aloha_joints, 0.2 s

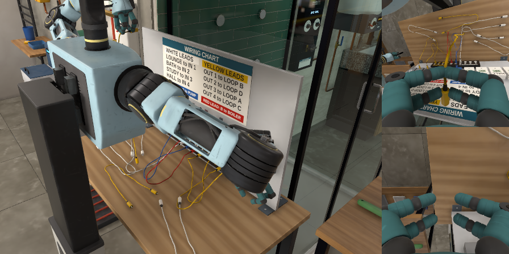R joints 31 82 -61 121 66 -67 -48, 355 -342 203, 4 0 -100, 0 100 0, 24, tips 19 -20 110, 19 20 109, -19 20 109, -19 -20 109. L joints 137 81 -88 124 136 -110 -41, 283 258 617, 3 -27 -96, 17 95 -26, 0, tips 19 4 107, 19 -5 108, -19 -11 107, -19 11 107. Torso joints 923. Base. Camera -274 -803 884, 55 68 -49, 78 -63 1
[2.400, 1.419, -1.535, 2.158, 2.379, -1.926, -0.720, 0.00, 0.019, 0.004, 0.107, 0.019, -0.005, 0.108, -0.019, -0.011, 0.107, -0.019, 0.011, 0.107, 0.536, 1.428, -1.058, 2.103, 1.148, -1.170, -0.843, 0.22, 0.019, -0.020, 0.110, 0.019, 0.020, 0.109, -0.019, 0.020, 0.109, -0.019, -0.020, 0.109, 0.923, 0.000, 0.000, 0.000]

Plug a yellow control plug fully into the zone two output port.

[2.355, 1.724, -1.542, 2.243, 2.535, -1.826, -0.706, 0.00, 0.019, -0.007, 0.097, 0.019, 0.012, 0.091, -0.019, 0.006, 0.092, -0.019, -0.007, 0.091, 0.536, 1.427, -1.058, 2.102, 1.148, -1.170, -0.844, 0.22, 0.019, -0.020, 0.109, 0.019, 0.021, 0.109, -0.019, 0.020, 0.109, -0.019, -0.020, 0.109, 0.923, 0.000, 0.000, 0.000]
